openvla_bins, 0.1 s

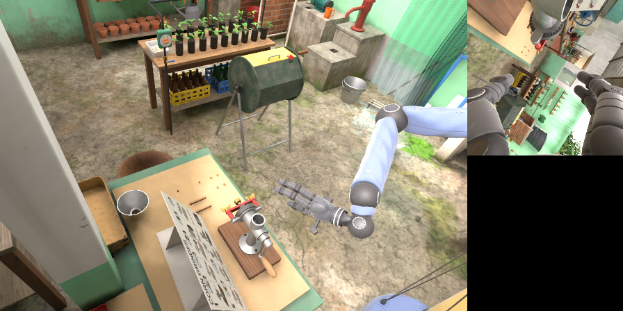R 192 147 1052, -75 -26 60, -40 -54 -74, 120, tips 0 -72 176, 15 70 178, -15 71 178. Base. Camera 1964, 9 -69 -72

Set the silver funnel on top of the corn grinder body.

128 128 128 128 128 128 202 128 128 128 128 128 128 128 128 128 136 111 130
